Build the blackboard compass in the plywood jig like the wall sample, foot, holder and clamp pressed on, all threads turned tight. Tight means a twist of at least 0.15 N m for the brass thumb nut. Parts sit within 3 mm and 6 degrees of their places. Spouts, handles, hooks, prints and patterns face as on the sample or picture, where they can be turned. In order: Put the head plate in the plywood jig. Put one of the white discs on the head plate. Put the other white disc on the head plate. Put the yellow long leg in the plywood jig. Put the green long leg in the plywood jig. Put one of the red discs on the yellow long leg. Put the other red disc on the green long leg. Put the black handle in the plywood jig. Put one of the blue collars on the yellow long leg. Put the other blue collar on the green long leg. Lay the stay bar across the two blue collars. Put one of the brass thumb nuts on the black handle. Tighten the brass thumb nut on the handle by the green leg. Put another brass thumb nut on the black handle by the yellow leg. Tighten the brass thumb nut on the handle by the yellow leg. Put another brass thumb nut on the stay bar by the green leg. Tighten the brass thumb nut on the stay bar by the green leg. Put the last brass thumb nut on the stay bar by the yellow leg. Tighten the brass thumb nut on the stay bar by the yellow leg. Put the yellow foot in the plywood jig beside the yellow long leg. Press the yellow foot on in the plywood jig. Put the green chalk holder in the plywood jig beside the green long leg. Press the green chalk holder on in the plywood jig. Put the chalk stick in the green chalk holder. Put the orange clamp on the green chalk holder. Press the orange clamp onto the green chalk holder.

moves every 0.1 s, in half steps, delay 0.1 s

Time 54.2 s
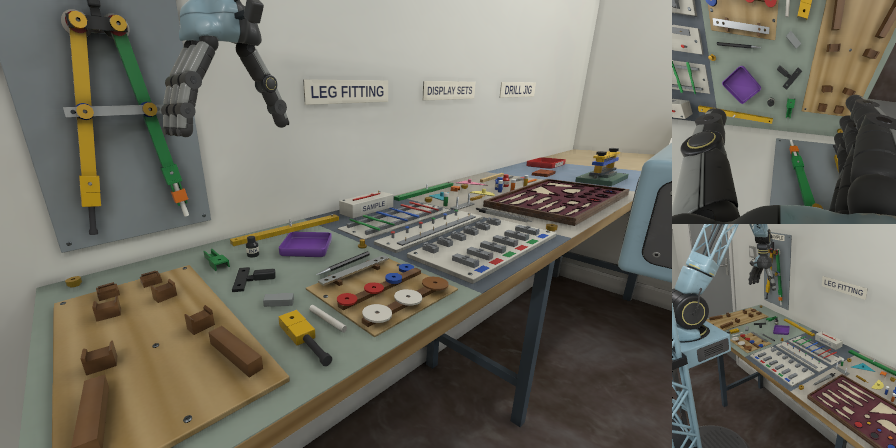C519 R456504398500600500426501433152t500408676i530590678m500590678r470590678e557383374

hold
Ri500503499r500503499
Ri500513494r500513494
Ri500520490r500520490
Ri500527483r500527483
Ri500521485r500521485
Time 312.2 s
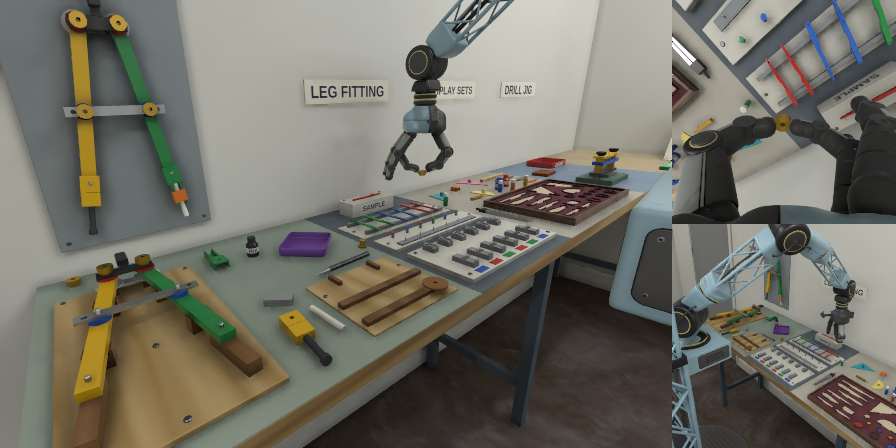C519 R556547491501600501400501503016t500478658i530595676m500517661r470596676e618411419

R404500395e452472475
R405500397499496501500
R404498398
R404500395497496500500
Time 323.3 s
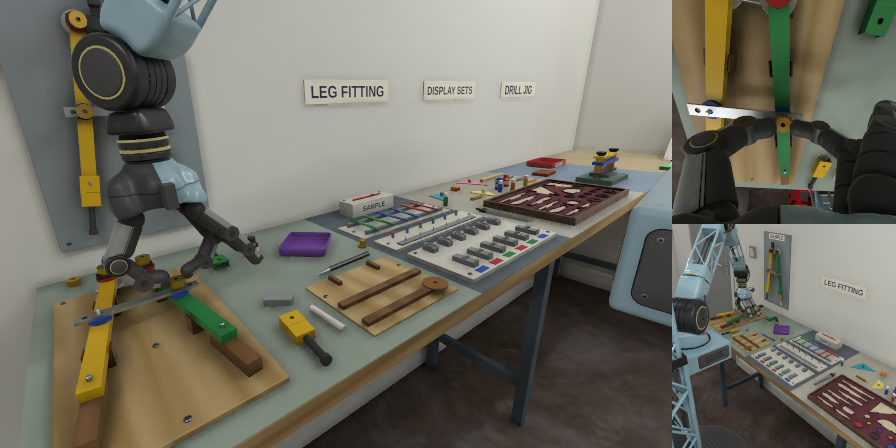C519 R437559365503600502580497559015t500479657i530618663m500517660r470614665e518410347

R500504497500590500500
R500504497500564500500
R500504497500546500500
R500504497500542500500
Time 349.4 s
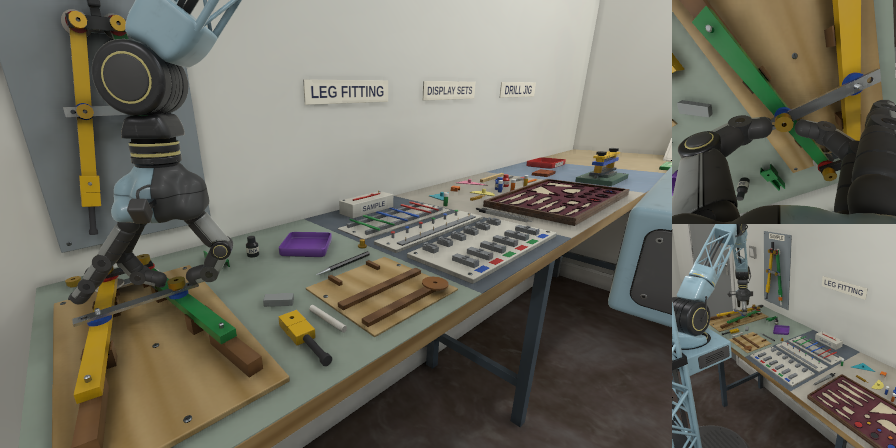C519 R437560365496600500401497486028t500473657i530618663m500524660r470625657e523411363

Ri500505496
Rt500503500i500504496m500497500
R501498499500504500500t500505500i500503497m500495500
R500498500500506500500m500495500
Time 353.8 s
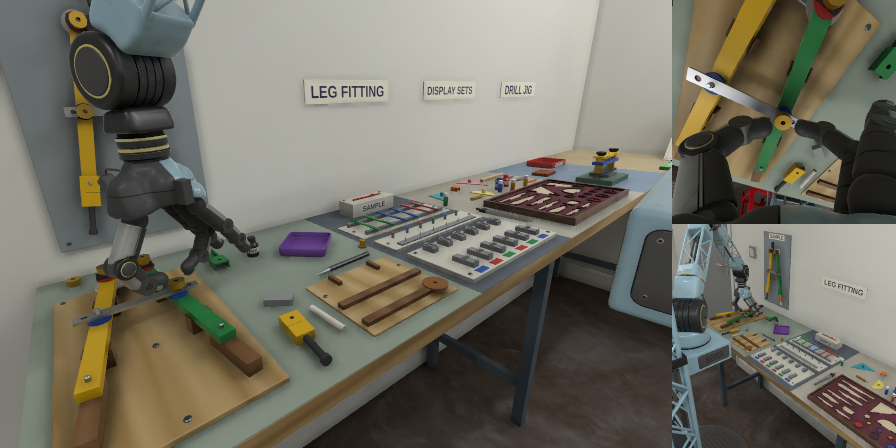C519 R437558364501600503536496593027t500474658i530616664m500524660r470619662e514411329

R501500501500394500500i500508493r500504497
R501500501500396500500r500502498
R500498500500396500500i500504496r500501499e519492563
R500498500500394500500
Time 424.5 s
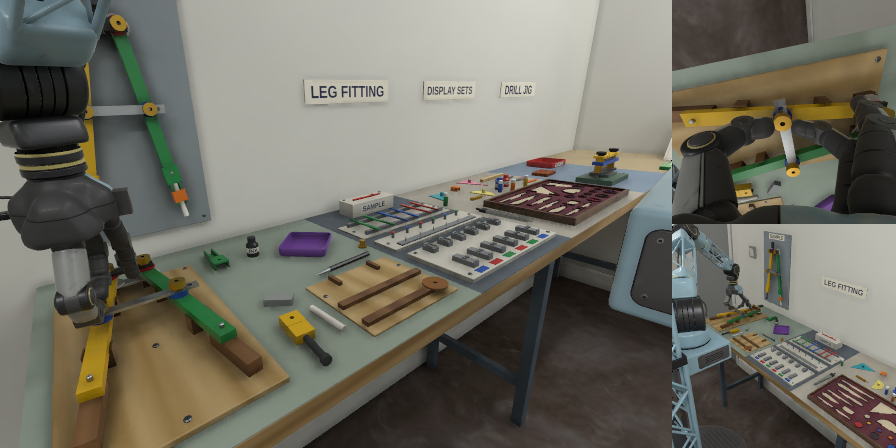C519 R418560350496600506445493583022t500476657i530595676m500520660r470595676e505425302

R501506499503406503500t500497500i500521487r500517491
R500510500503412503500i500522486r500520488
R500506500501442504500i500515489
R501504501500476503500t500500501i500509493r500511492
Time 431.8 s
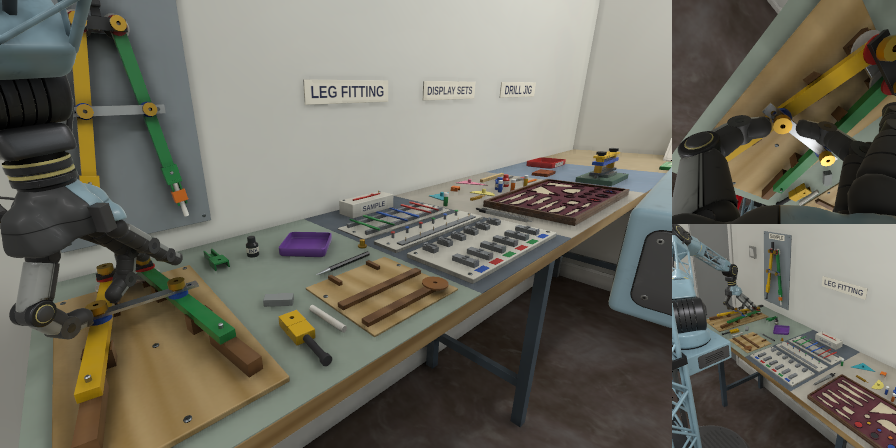C519 R418561350502599510520489597030t500472658i530624657m500525660r470622660e503436290

R499496499500478500500r500504496
R497494497499456499500e506482511
R499494499497434500500r500504496
R500498500497416500500r500503497
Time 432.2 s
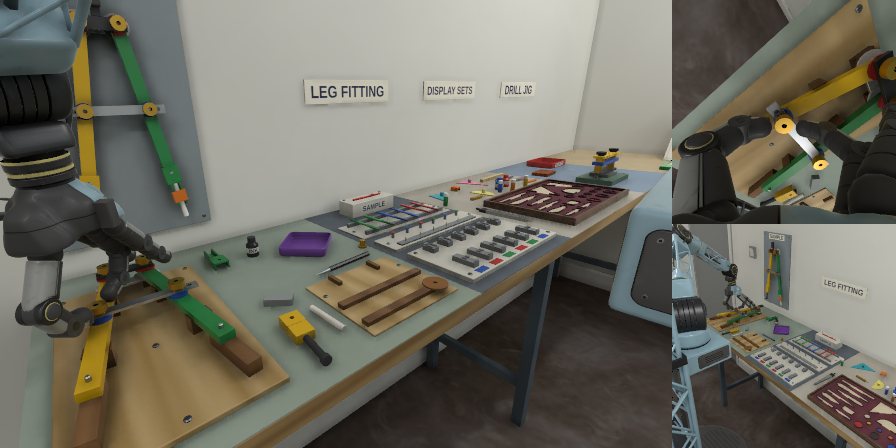C519 R417561349500599510499490599029t500473658i530624657m500525660r470622660e503434291

R501498501497408500500
R501498501499408499500e511464549
R500498500499410499500
R501500499499420499500
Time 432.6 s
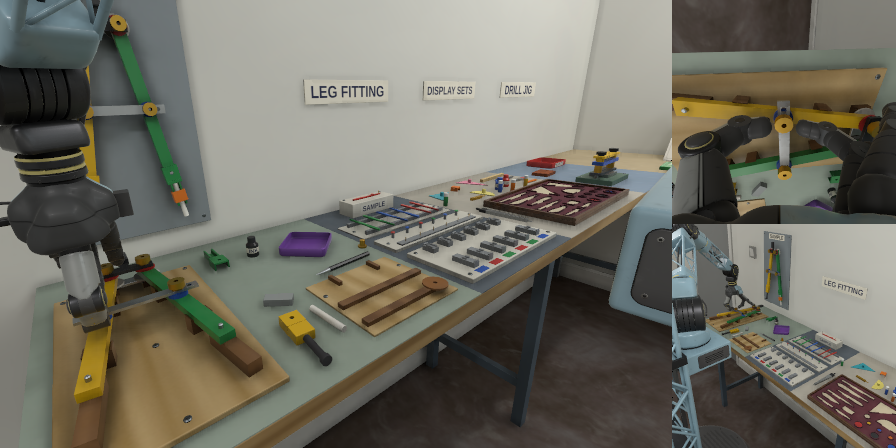C519 R417561349495600507433492574029t500473658i530624657m500525660r470621660e506425303

R501498501499440501500r500503497
R501498501499468501500
R500498500
Rr500503497
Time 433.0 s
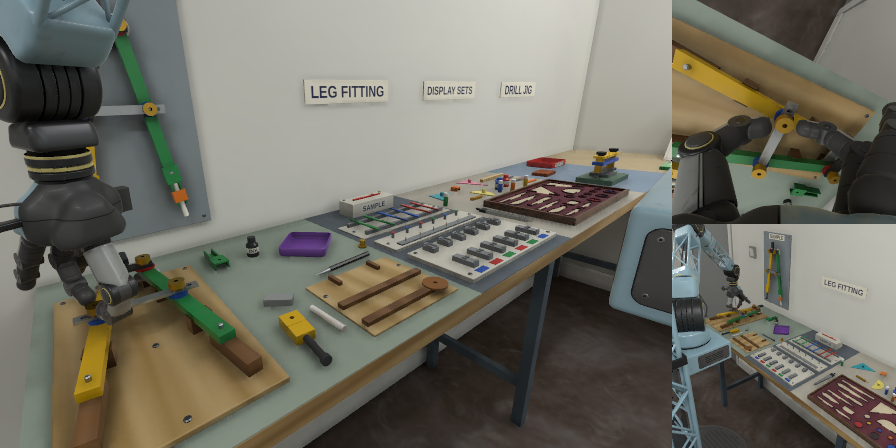C519 R417560349493600504415492552029t500473658i530624657m500525660r470620661e507422309

hold
R500500500500504500500r500503497
R500500500500516500500r500503497
R500500500500528500500r500503497
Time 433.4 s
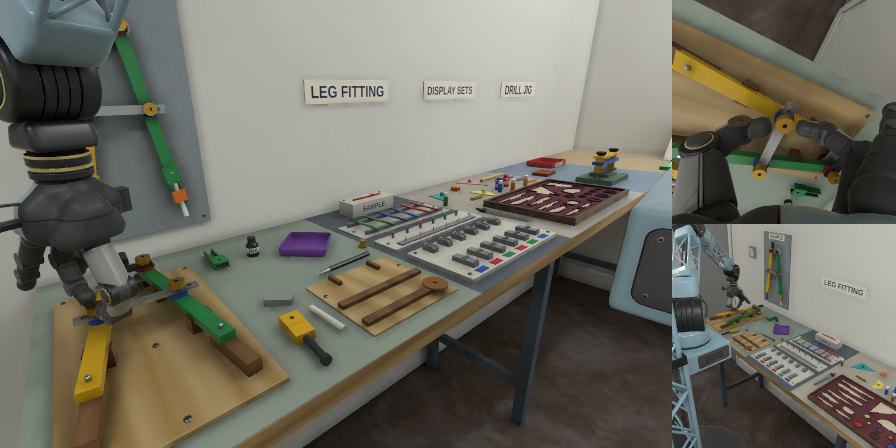C519 R417560349493600504416492554029t500473658i530624657m500525660r470618662e507422309

R500500500500534500500r500503497e495514473
R500500500500530500500r500503497
R500500500500518500500r500504496
hold
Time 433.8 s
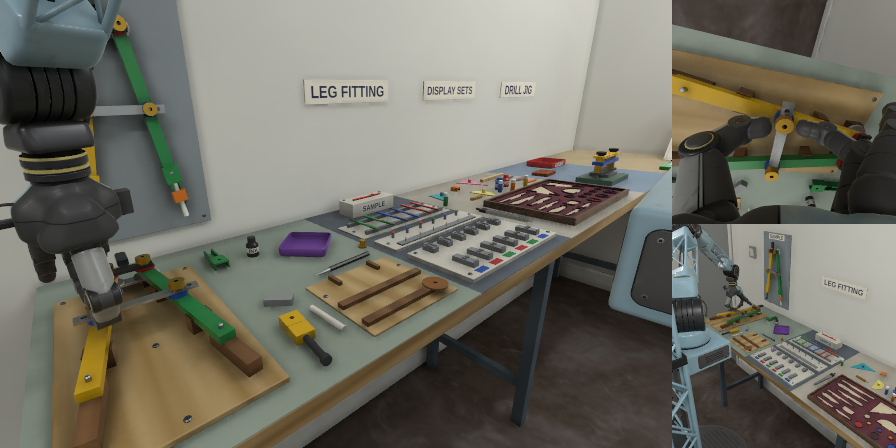C519 R417561349494600506430492571029t500473658i530624657m500525660r470616665e506424304

Rr500506495
hold
hold
Rt500502500m500498501r500508493
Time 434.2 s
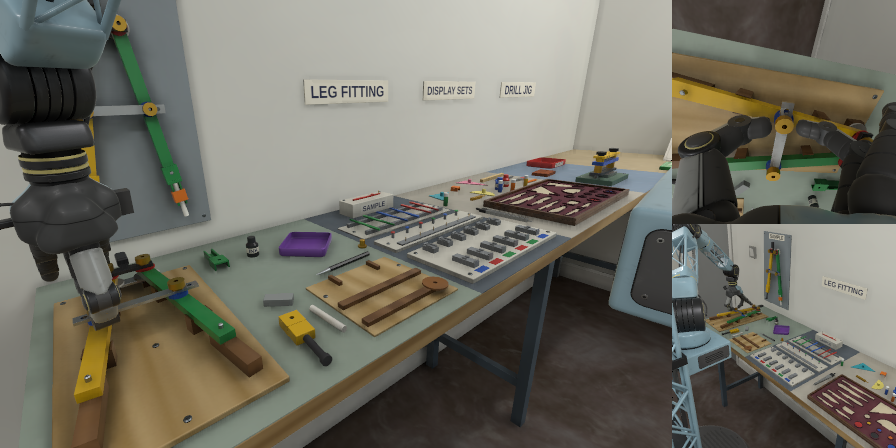C519 R417561349494600506430492571029t500473658i530624657m500525660r470618663e506424304

R501500501t500505500m500496501r500507494
Rm500495500
Rt500504500m500495500
Rt500503500m500495500
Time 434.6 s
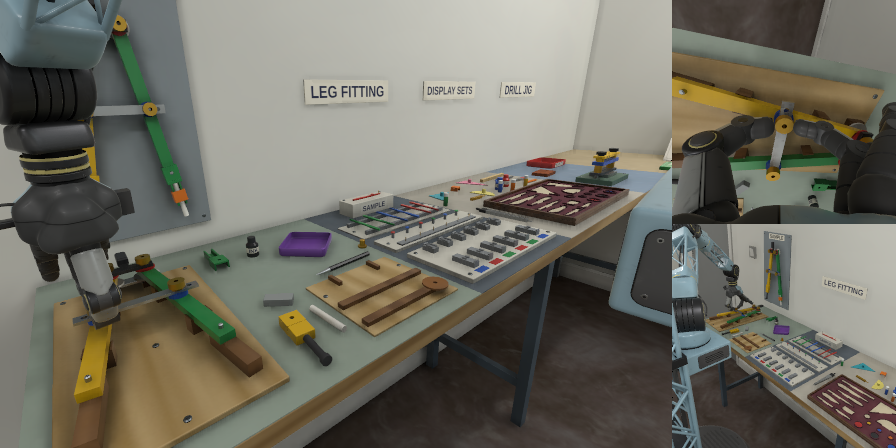C519 R417561349494600506430492571022t500477658i530624657m500521660r470624658e506424304

R500498500500502500500t500498500m500499500
R500500500500510500500t500506496i500497502m500487493r500498501
R500500500500518500500t500515491i500493506m500474484r500495504
R500500500500524500500t500521486i500492506m500467476r500493506
R500498500500526500500t500520488i500492506m500470479r500492506
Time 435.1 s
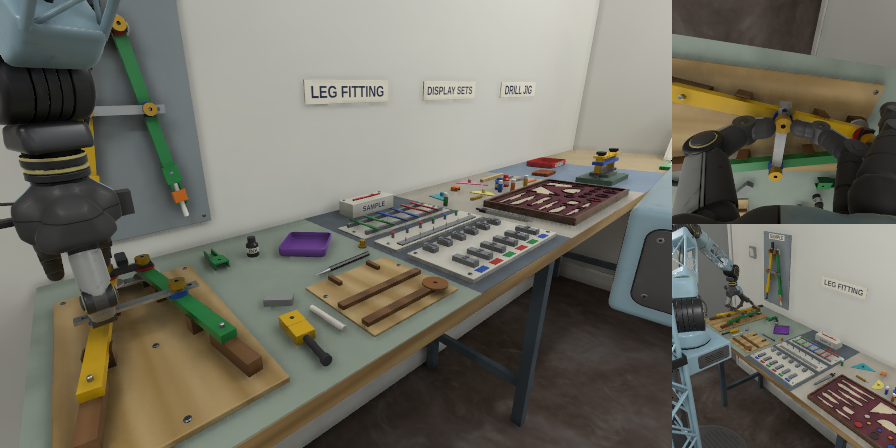C519 R417561350495600506435492576016t500478657i530621660m500517659r470622659e506425303

R501498499500518500500t500522487i500492506m500468478r500492506
Ri500492505r500492506
Ri500492505r500492505
Ri500492505m500467477r500492505
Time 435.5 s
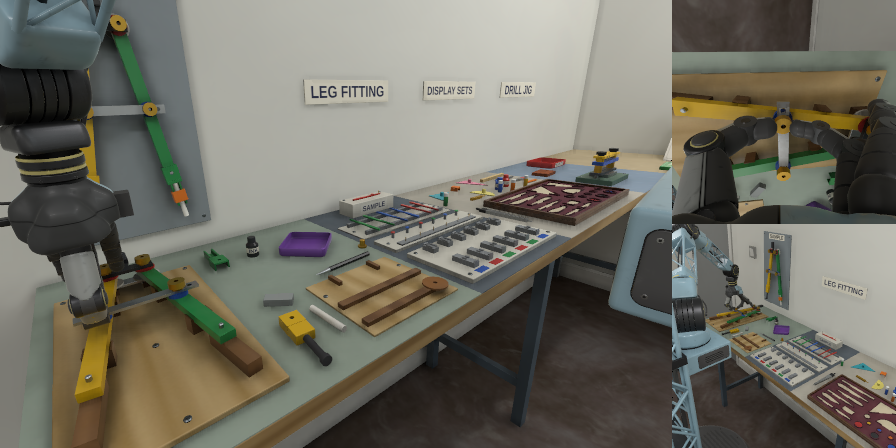C519 R417561350495600507445492583015t500479657i530611667m500517659r470613667e505426301

Ri500492505r500492505
R501500501499502499500i500492504r500492505
Ri500491504r500493504
hold
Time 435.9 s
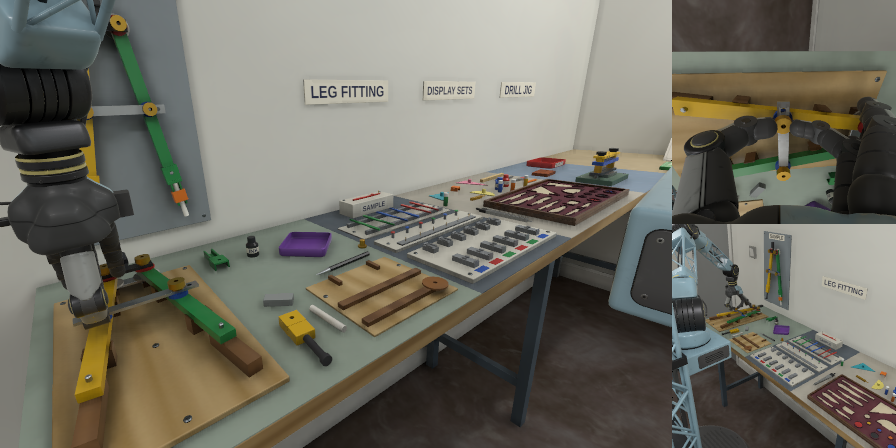C519 R417561350495600507444492583014t500480657i530601673m500517659r470603673e505426301

hold
R501500501500510500500
R500500500500518500500
R501500499499520499500
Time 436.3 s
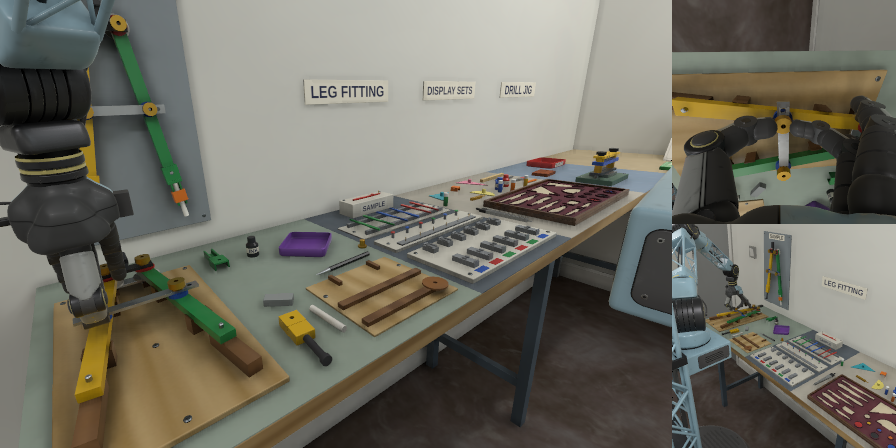C519 R417561350496600507446492584014t500480657i530595676m500517659r470598675e505426301

R501500499499520499500
hold
hold
hold
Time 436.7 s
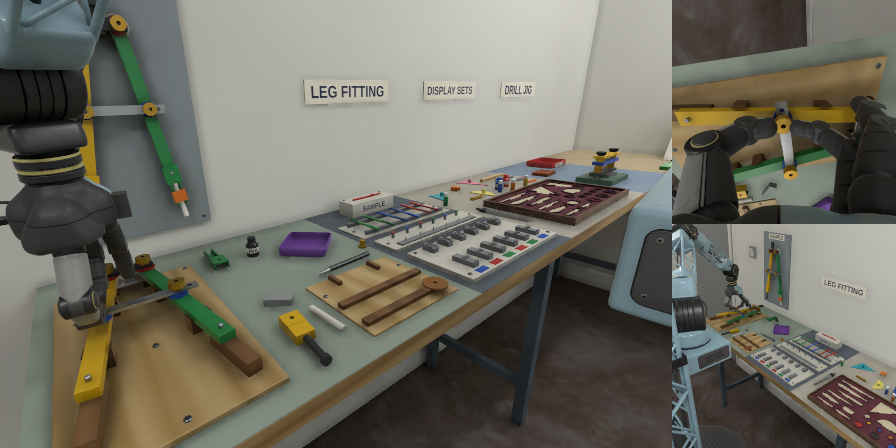C519 R417561350497600508456492589014t500480657i530595676m500517659r470598675e505428299

R501500499500512500500
R503500500500520500500
R503500500497522500500
R500500500497520500500
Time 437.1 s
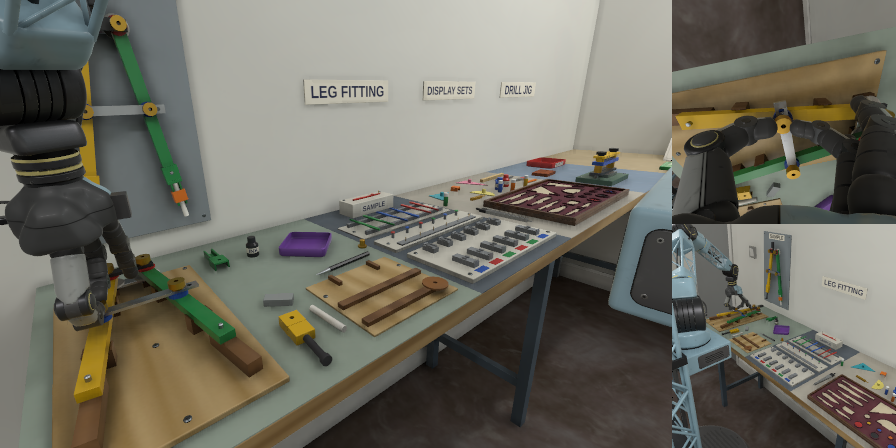C519 R417561350497600508461491592015t500480657i530595676m500517659r470598675e505428298

R500500500499514499500
R501500499
hold
hold
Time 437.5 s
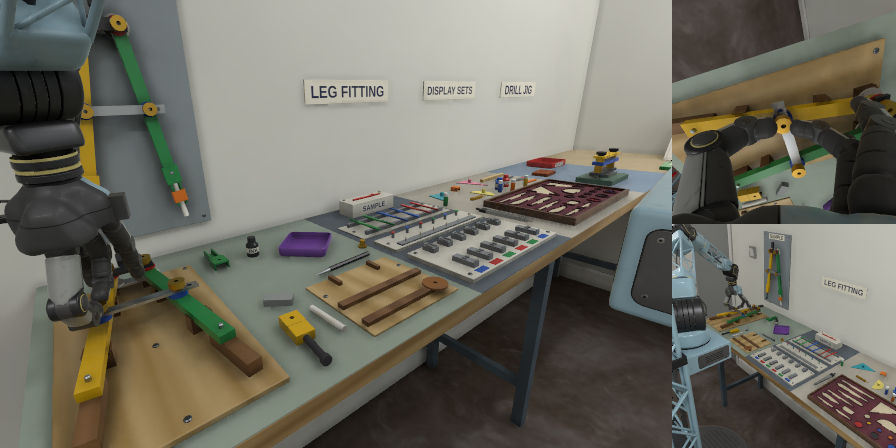C519 R417561350498600508469492595015t500480657i530595676m500517659r470598675e504429297

Rt500511494m500481491
Rt500499500m500499500
Rm500500501
Rm500501500
Rt500499500
